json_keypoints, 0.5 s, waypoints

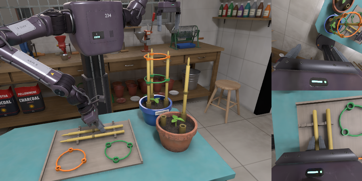R 375 -166 810, 15 40 -91, 93 -36 0, 12. L 354 267 1239, 0 0 -100, 0 -100 0, 110. Base. Camera 1044 -395 1324, -76 49 -42, 56 83 -4
{"right": {"points": [357.0, -213.7, 918.3, 360.2, -160.3, 809.6, 390.3, -172.1, 809.5]}, "left": {"points": [353.9, 267.3, 1359.3, 353.7, 202.2, 1239.4, 353.7, 332.2, 1239.3]}, "base": [0.0, 0.0, 0.000]}

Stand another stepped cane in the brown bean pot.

{"right": {"points": [403.8, -191.6, 1003.9, 406.2, -122.7, 905.2, 419.9, -136.1, 898.2]}, "left": {"points": [353.8, 267.5, 1359.3, 353.7, 202.4, 1239.4, 353.7, 332.4, 1239.3]}, "base": [0.0, 0.1, 0.000]}
